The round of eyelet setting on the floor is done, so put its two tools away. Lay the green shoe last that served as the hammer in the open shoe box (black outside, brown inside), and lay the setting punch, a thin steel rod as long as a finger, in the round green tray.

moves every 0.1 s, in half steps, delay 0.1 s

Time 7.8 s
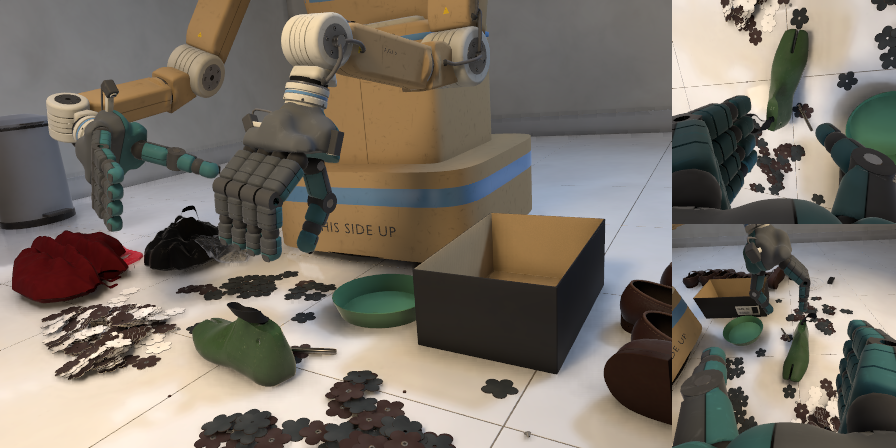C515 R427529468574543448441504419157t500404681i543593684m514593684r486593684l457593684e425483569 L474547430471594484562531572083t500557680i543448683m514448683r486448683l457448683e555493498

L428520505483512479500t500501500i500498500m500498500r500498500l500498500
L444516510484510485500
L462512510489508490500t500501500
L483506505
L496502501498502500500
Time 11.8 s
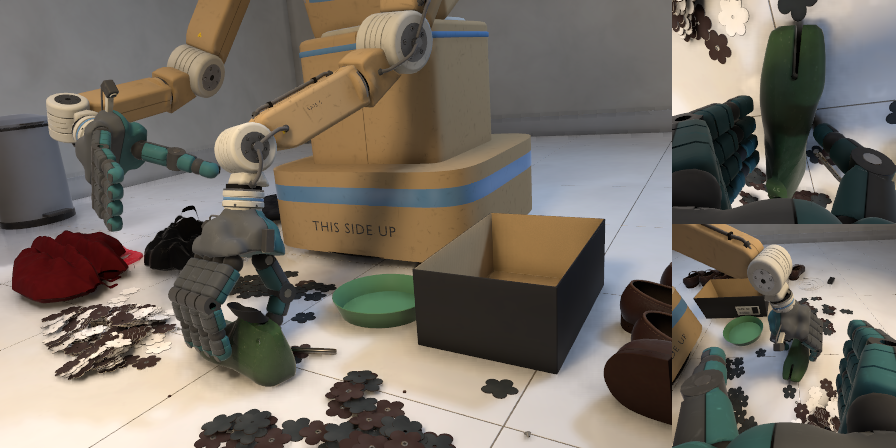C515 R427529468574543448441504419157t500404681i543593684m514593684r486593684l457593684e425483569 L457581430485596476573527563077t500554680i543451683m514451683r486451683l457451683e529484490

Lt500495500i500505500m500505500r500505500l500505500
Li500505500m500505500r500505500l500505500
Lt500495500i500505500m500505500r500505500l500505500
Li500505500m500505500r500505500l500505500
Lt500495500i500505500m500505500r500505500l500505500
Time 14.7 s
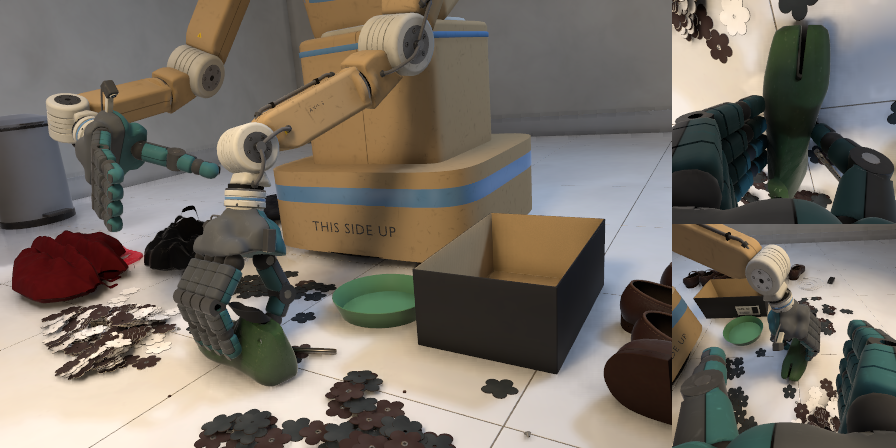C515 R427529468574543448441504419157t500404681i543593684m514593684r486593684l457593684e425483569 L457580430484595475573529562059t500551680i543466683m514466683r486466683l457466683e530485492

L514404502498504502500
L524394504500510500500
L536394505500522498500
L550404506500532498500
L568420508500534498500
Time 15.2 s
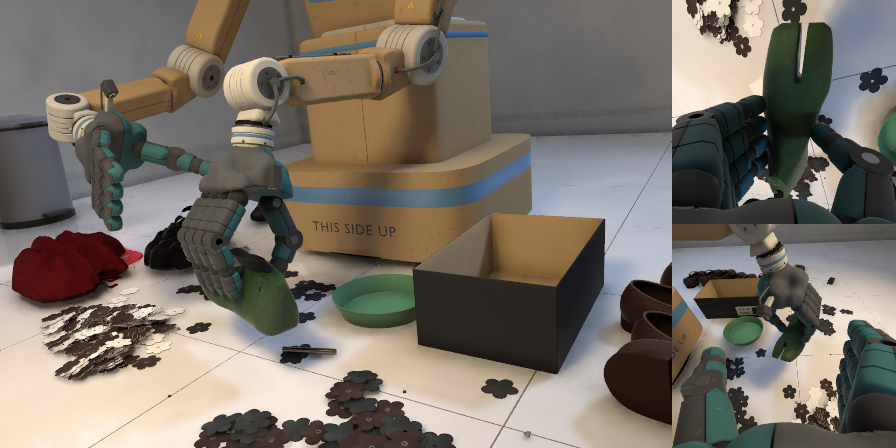C515 R427529468574543448441504419157t500404681i543593684m514593684r486593684l457593684e425483569 L463557431481595476578530555058t500550680i543466683m514466683r486466683l457466683e538490501

L581434510500536500500
L595456513500536500500
L601472512500536498500
L605484512500536498500
L605490514500536500500
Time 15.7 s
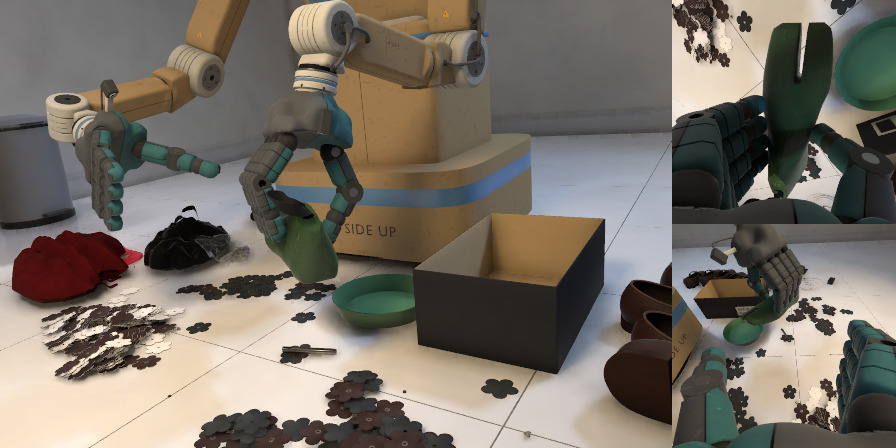C515 R427529468574543448441504419157t500404681i543593684m514593684r486593684l457593684e425483569 L485543434474595483592530527058t500550680i543466683m514466683r486466683l457466683e559494504

L609494515500536498500
L607494514500536498500
L607496512502536498500
L605496512502536500500
L607494512500536500500
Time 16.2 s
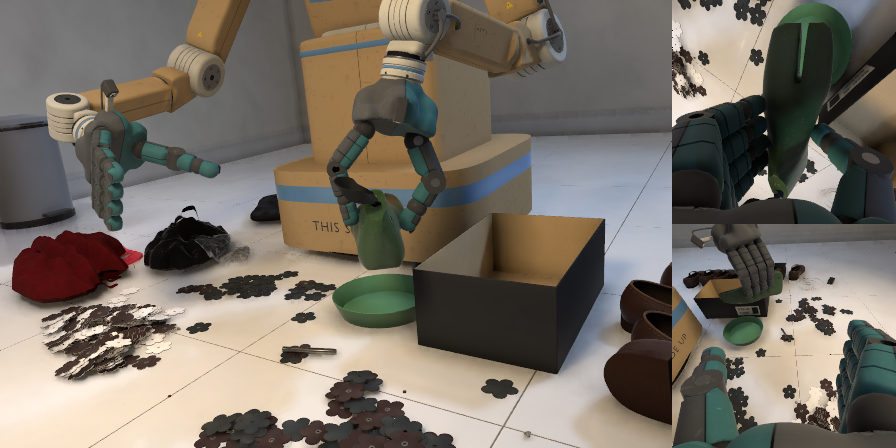C515 R427529468574543448441504419157t500404681i543593684m514593684r486593684l457593684e424483569 L514542438470595493595529494058t500550680i543466683m514466683r486466683l457466683e593490500

L607492514500536500500
L607492514500536500500
L605494514500536500500
L601494513500534500500
L595494513500532500500
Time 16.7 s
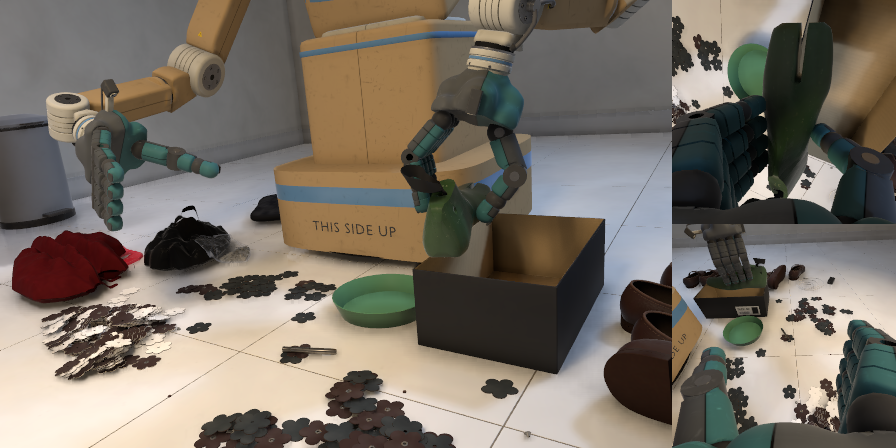C515 R427529468574543448441504419157t500404681i543593684m514593684r486593684l457593684e425483569 L542542442469595504588530462058t500550680i543466683m514466683r486466683l457466683e627470492

L575494510498524498500
L552494506498516498500
L528492504500510500500
hold
hold
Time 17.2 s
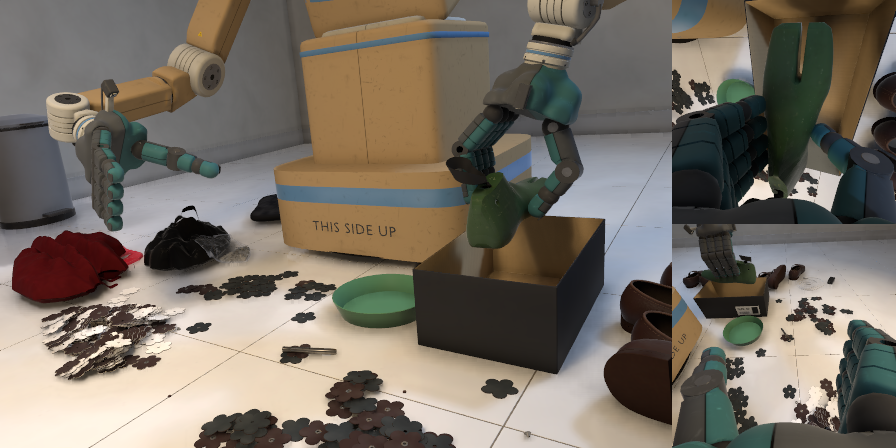C515 R427529468574543448441504419157t500404681i543593684m514593684r486593684l457593684e425483569 L559543444470595510578530445058t500550680i543466683m514466683r486466683l457466683e640452487

L500494500498498498500
hold
hold
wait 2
L498492502
hold
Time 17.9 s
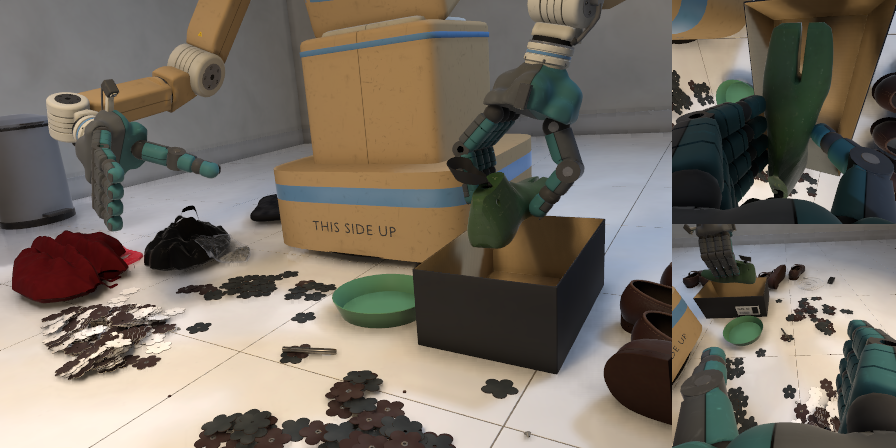C515 R427529468574543448441504419157t500404681i543593684m514593684r486593684l457593684e425483569 L560543444471595510579529446058t500550680i543466683m514466683r486466683l457466683e640453488

hold
hold
L499514504
L497540506500502502500
L495566505
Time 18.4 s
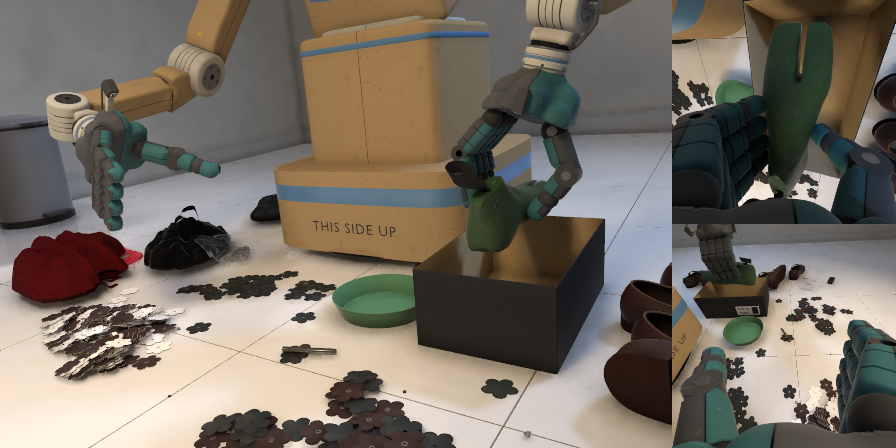C515 R427529468574543448441504419157t500404681i543593684m514593684r486593684l457593684e425483569 L559546445471595510578529445058t500550680i543466683m514466683r486466683l457466683e639455489

L495578503
L497584504
L500578502
L502560502
L502542500
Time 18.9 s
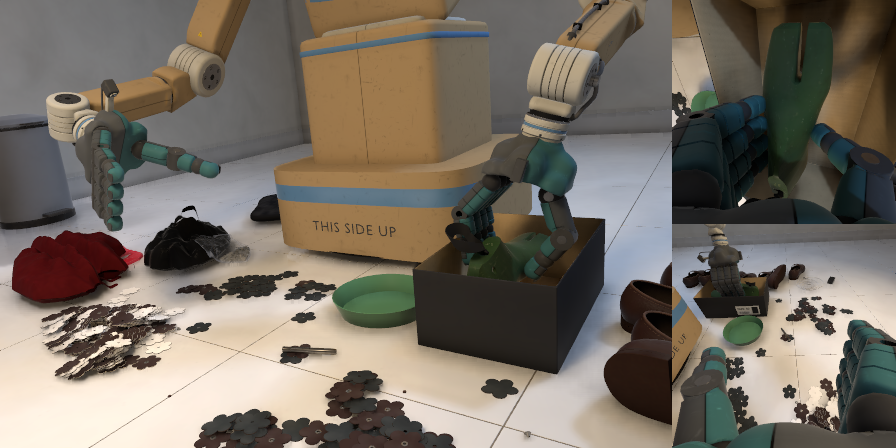C515 R427529468574543448441504419157t500404681i543593684m514593684r486593684l457593684e425483569 L558568445470595510578530445058t500550680i543466683m514466683r486466683l457466683e626472499

L502532500
L500530500
L500528500
L500522500
L502512500
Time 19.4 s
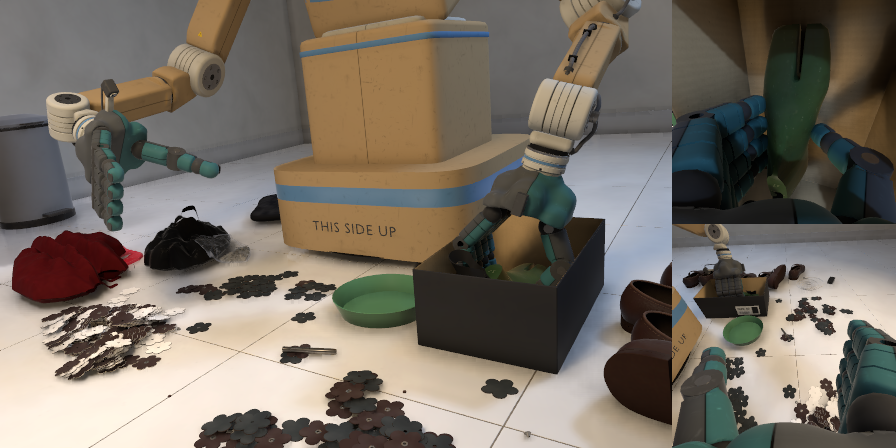C515 R427529468574543448441504419157t500404681i543593684m514593684r486593684l457593684e425483569 L558579445470595510578530445058t500550680i543467683m514466683r486466683l457467683e619478500

hold
hold
Lt500508500i500492500m500492500r500492500l500492500
Lt500513500
Lt500519499i500492500m500492500r500492500l500492500
L500500502t500514499i500492500m500492500r500492500l500492500
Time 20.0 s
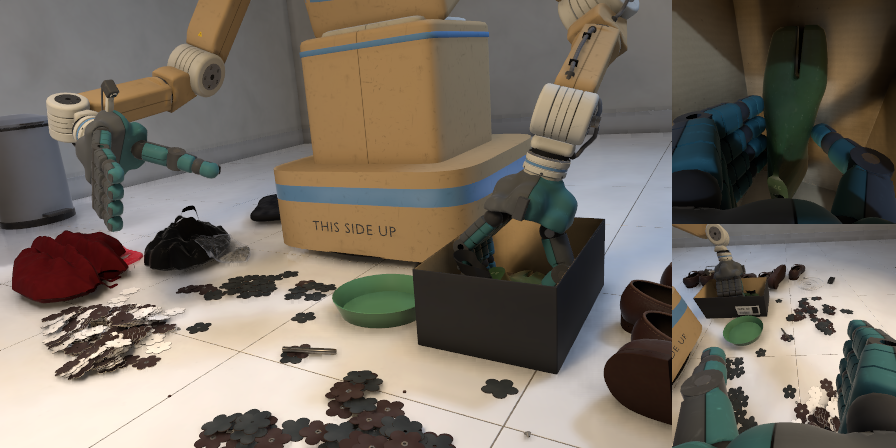C515 R427529468574543448441504419157t500404681i543593684m514593684r486593684l457593684e425483569 L558580445470595510578530445065t500553680i543462683m514462683r486462683l457462683e618478500

R500496502 Lt500512499i500497500m500497500r500497500l500497500
Lt500508500i500499500m500499500r500499500l500499500
L504502501t500503501i500502500m500502500r500502500l500502500
Lt500499502
Lt500494502
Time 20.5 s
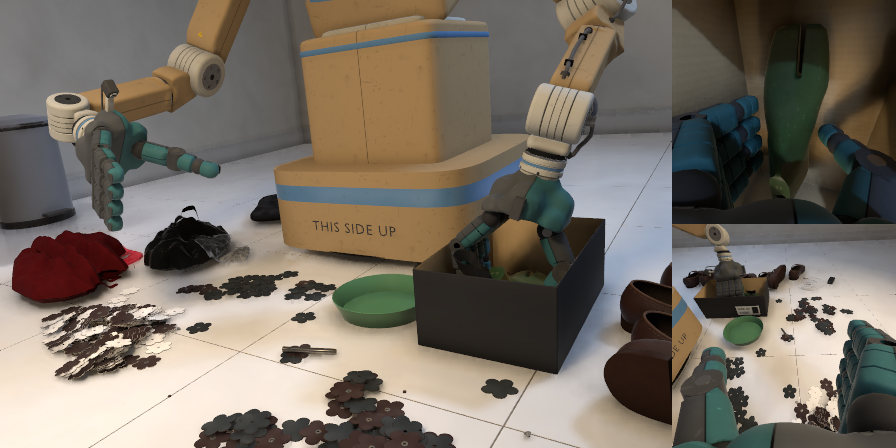C515 R427529468574543448441504419157t500404681i543593684m514593684r486593684l457593684e425483569 L558580445471595509578529445078t500561680i543457683m514457683r486457683l457457683e618479501

Lt500491502
Lt500489501
Lt500488500
R500494500 Lt500490498
R498482500e499486492 L496488499t500495497e493494495
